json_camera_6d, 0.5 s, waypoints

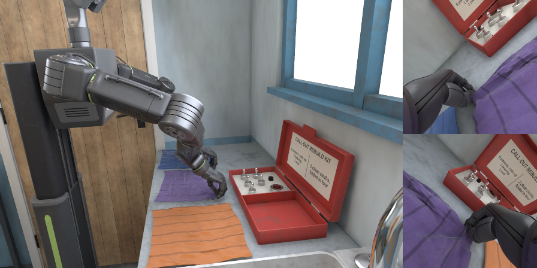R 56 224 999, 5 96 28, 99 -8 8, 0, tips 12 45 100, 21 46 106, 3 50 105, -10 42 102, -23 44 92. L 40 161 1207, 5 96 28, -99 8 -7, 0, tips 13 -50 97, 18 -51 107, 3 -42 103, -11 -40 102, -24 -42 92. Base. Camera 514, -5 -96 -28
{"right": {"position": [0.056, 0.224, 0.999], "rotation": [-0.096, -0.278, 0.956, 0.994, -0.076, 0.078], "gripper": 0.000, "thumb": [0.012, 0.045, 0.100], "index": [0.021, 0.046, 0.106], "middle": [0.003, 0.050, 0.105], "ring": [-0.010, 0.042, 0.102], "little": [-0.023, 0.044, 0.092]}, "left": {"position": [0.040, 0.161, 1.207], "rotation": [0.093, 0.276, -0.957, -0.994, 0.077, -0.074], "gripper": 0.000, "thumb": [0.013, -0.050, 0.097], "index": [0.018, -0.051, 0.107], "middle": [0.003, -0.042, 0.103], "ring": [-0.011, -0.040, 0.102], "little": [-0.024, -0.042, 0.092]}, "base": [0.000, 0.000, 0.000]}

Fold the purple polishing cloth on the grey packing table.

{"right": {"position": [0.053, 0.215, 0.995], "rotation": [-0.096, -0.279, 0.955, 0.994, -0.071, 0.079], "gripper": 0.000, "thumb": [0.017, 0.064, 0.087], "index": [0.016, 0.030, 0.097], "middle": [0.004, 0.039, 0.100], "ring": [-0.010, 0.043, 0.102], "little": [-0.023, 0.043, 0.092]}, "left": {"position": [0.036, 0.153, 1.206], "rotation": [0.095, 0.279, -0.956, -0.994, 0.075, -0.077], "gripper": 0.000, "thumb": [0.017, -0.063, 0.088], "index": [0.016, -0.027, 0.096], "middle": [0.004, -0.038, 0.101], "ring": [-0.011, -0.040, 0.102], "little": [-0.023, -0.042, 0.092]}, "base": [-0.001, 0.000, 0.000]}
